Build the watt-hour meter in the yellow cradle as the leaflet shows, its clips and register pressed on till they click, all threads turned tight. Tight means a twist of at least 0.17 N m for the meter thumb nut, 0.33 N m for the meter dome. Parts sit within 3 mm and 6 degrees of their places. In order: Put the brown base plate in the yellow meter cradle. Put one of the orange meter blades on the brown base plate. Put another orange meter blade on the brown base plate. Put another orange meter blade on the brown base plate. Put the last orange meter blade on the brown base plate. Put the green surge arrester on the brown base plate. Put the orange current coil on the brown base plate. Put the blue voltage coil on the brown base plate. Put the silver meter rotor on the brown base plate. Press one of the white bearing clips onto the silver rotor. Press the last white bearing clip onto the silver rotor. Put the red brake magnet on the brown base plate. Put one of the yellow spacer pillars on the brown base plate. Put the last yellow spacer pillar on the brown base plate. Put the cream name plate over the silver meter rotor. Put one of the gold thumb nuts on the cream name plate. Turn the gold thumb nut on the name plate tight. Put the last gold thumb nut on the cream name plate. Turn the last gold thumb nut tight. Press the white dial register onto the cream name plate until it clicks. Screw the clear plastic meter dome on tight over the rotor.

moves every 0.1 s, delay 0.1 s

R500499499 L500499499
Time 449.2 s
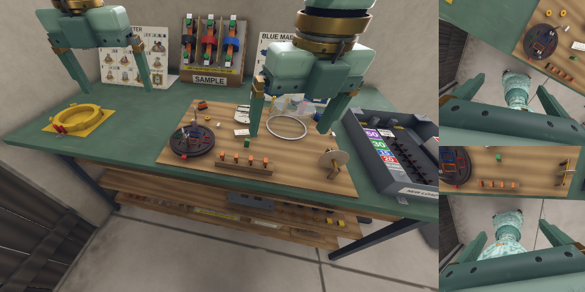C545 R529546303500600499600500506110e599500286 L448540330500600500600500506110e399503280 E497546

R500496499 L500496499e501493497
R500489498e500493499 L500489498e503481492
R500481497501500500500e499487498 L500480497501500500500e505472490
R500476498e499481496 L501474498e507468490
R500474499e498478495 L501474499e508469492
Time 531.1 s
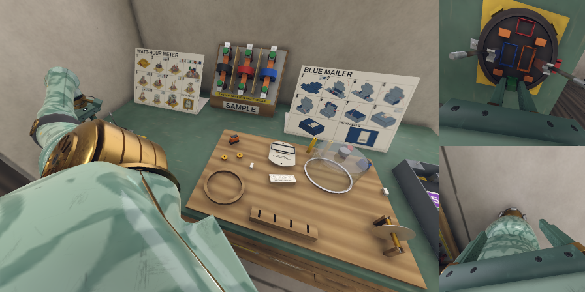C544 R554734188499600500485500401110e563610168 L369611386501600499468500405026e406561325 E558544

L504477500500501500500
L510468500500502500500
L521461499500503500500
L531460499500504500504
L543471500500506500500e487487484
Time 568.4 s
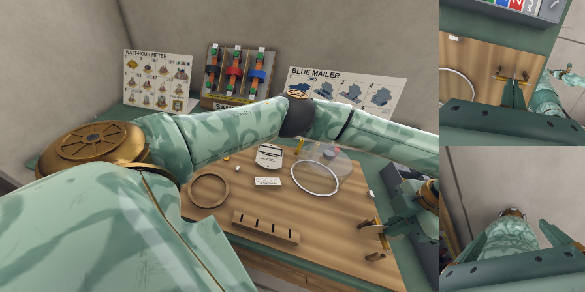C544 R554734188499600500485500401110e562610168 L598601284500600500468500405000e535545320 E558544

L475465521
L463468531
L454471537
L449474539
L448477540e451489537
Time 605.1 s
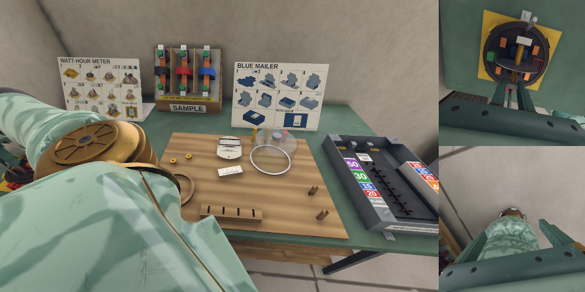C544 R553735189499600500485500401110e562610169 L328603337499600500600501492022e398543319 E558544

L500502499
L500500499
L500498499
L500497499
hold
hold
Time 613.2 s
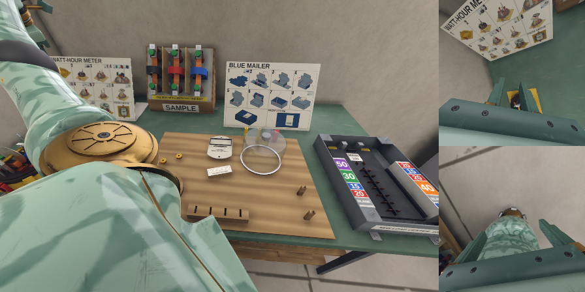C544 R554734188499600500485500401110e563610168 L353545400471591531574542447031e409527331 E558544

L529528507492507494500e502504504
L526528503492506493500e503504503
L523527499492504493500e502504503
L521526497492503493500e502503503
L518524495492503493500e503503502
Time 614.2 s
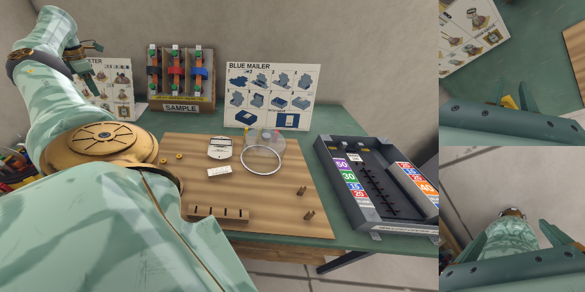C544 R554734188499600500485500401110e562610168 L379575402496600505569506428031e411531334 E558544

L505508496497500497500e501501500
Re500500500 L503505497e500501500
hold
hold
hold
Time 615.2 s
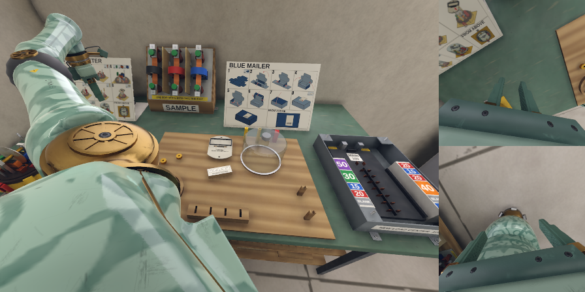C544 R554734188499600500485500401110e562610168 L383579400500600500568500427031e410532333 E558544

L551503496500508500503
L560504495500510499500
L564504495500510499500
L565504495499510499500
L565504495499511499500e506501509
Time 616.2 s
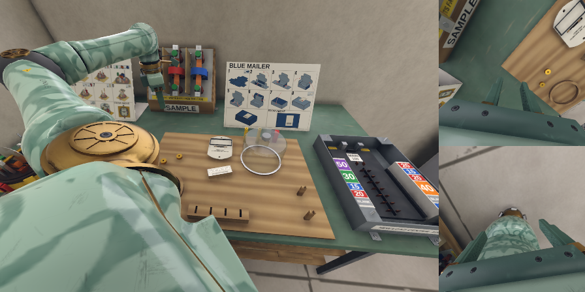C544 R554734188499600500485500401110e562610169 L446584395499600500538501407037e410531333 E558544

L563504495500510499500
L564504496500510499500
L564505496500511500503
L563504496500511500500
L563504495500510499500
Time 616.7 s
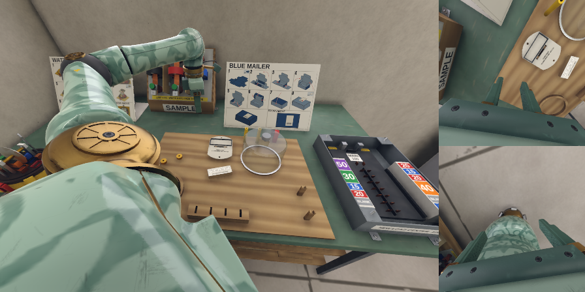C544 R554735188499600500485500401110e562610169 L482587393499600500518500402039e426537347 E558544

L563504495500510499500
L563504496501511500500
L564504496501511500500
L563504495500510499500
L563504495500510499500
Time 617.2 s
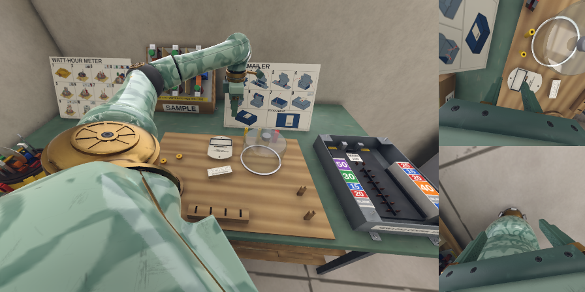C544 R554735188499600500485500401110e562610169 L517590390499600500498500400040e454545357 E558544

L563505496501511500500
L560510496501510500500
L556516496501509499500
L546524497501508499500
L534530498501506499500
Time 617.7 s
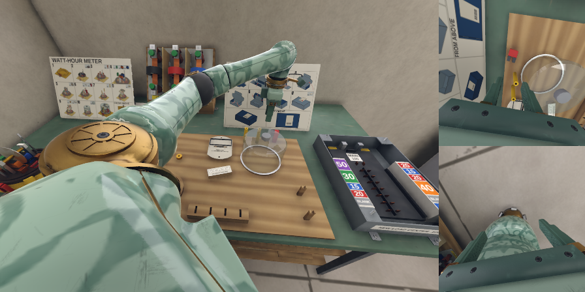C544 R554735188499600500485500401110e562610169 L551595388499600499479499402040e488550355 E558544

L519526500501503499500
L508517501
L502508502
hold
L499500500500501500500
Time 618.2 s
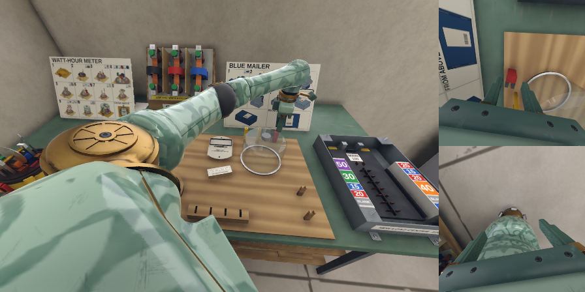C544 R554735188499600500485500401110e562610169 L562606387500600500473500404040e500554350 E558544

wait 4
L499499500
hold
hold
hold
L499502500
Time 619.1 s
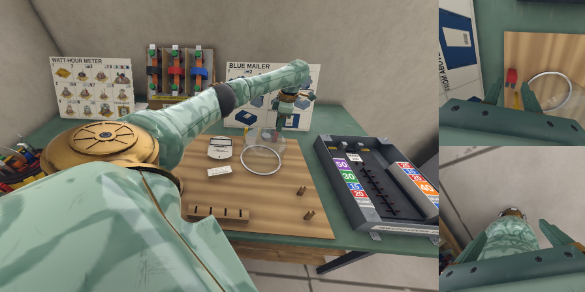C544 R554735188499600500485500401110e562610169 L562606387500600500472500404040e500554350 E558544

L499505500
L500510499
L500514499500499500500
L500516500
L500515500
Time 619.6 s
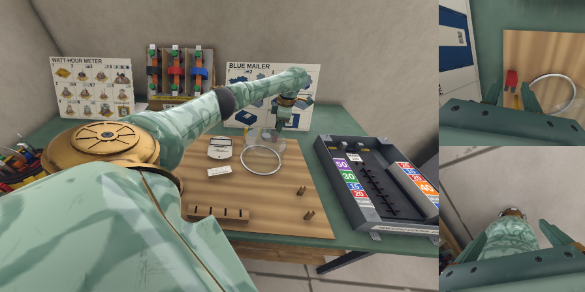C544 R554735188499600500485500401110e562610169 L561611387500600500473500404040e500556350 E558544

L499511500
L499507500
hold
hold
L500499499500500500460
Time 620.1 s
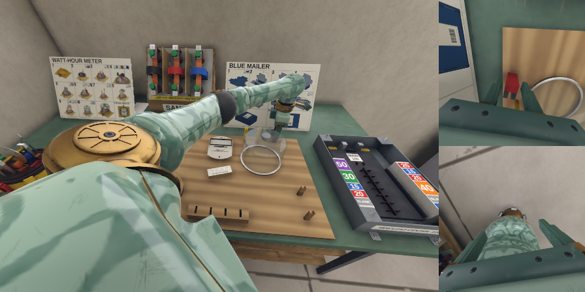C544 R554735188499600500485500401110e562610169 L561616387500600500473500404040e500558349 E558544

hold
L500500500
hold
hold
hold
L500495500
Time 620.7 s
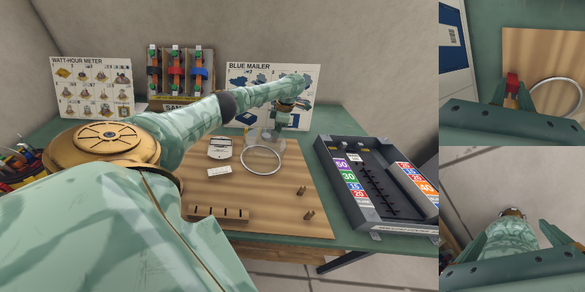C544 R554735188499600500485500401110e562610169 L561616387500600500473499404023e500558349 E558544

L499489500e496493504
L496477499
L491467498
L483458496
L474453495
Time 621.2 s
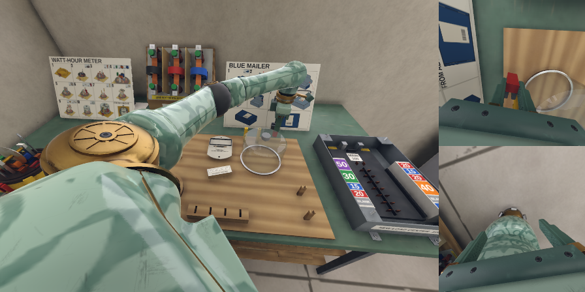C544 R554734188499600500485500401110e562610168 L559605387500600500473500404023e496554351 E558544

L465453494
L458458492
L451471491
L445484490
L441496489
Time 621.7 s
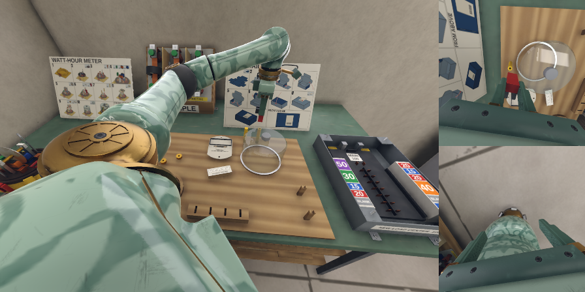C544 R554734188499600500485500401110e562610168 L537584383500600501473501404023e473545358 E558544

L438503488
L438508488
L438510488
L438510489
L438509489
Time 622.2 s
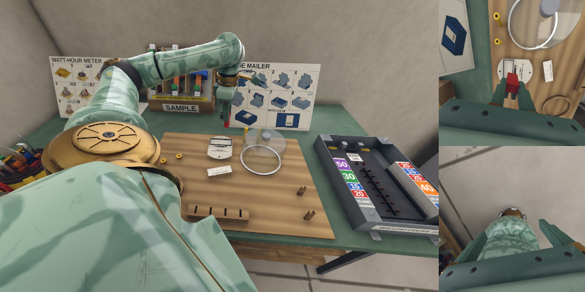C544 R554734188499600500485500401110e562610168 L503587376500600500473500404023e439541353 E558544

L438509489e449481467
L439510489e453484463
L439510489e458486460
L439510489e461489457
L442509489e467494458
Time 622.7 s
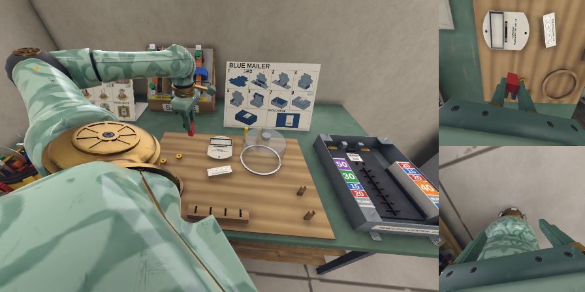C544 R554734188499600500485500401110e562610168 L469593371500600500473500404023e411531334 E558544

L446508490e473497460
L460506492500500501500e482499470
L475504495e490501482
L488502498
hold
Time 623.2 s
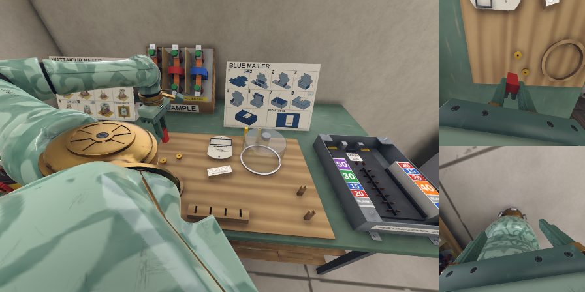C544 R554734188499600500485500401110e562610168 L447597367500600500473500404023e398530316 E558544

L500499500
hold
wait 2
B498502505
B491507519
B483513536
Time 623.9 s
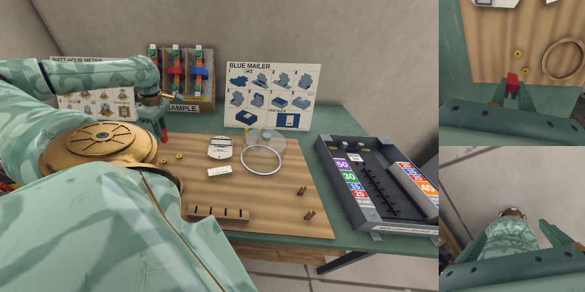C544 R553734188499600500485500401110e562610168 L447597367499600500473500404023e397530315 E558544

B478517547
B477518549
B481515541
B489509525
hold
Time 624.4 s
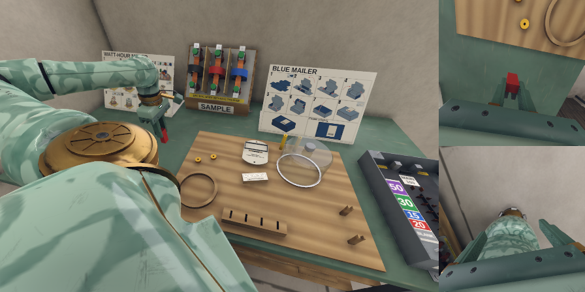C544 R554734188499600500485500401110e563610168 L447597366500600500473500404023e399530315 E558544

hold
hold
hold
hold
L491497500
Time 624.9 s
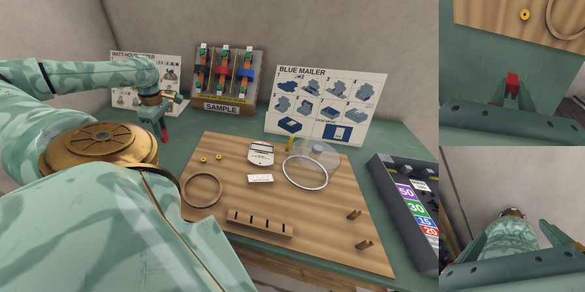C544 R553734188499600500485500401110e562610168 L447597367499600500473500404023e398530315 E558544

L479495500
L461492500
L447489500e488502470
L440487500500499500500e489504469
L437487500e492503473
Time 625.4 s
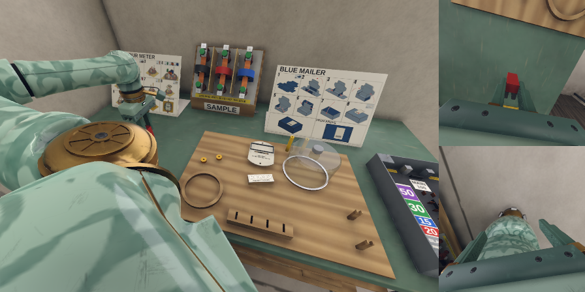C544 R554734188499600500485500401110e562610168 L431594367500600500473500404023e394530306 E558544

L436487501e494503478
L435487501e496503484
L435487500501499501500e498502491
L437487501e499504496
L441491501e500505502
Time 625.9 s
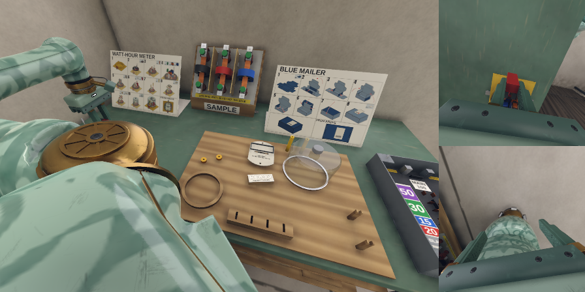C544 R554734188499600500485500401110e563610168 L400587367501600499474500403023e391532295 E558544

L449499501e500508508
L465512501500499501500
L482523501
L493523501
L499517501
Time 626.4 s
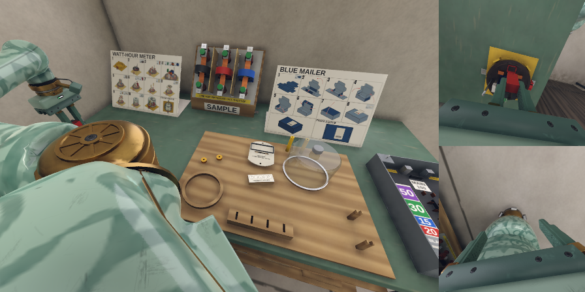C544 R554734188499600500485500401110e562610169 L373590367500600500475500403023e391538297 E558544

L500508501
L500502500
hold
hold
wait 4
L501501500
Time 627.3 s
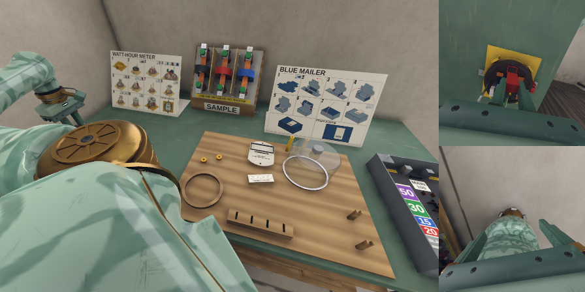C544 R554734188499600500485500401110e562610169 L372595367500600500475500403023e391541297 E558544

L501504500500501500500
L501506500
L500507500
L500510499
L500514499
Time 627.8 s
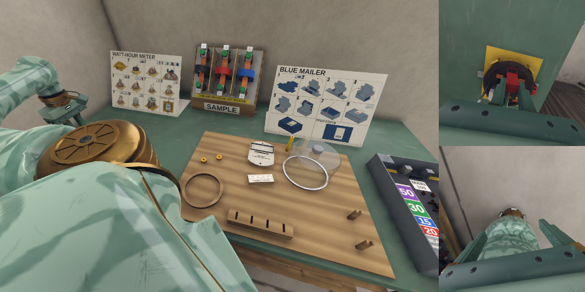C544 R554734188499600500485500401110e562610169 L373598368500600500474500403023e391542297 E558544

L500516500
L500515500
L500511500
L500507499
hold
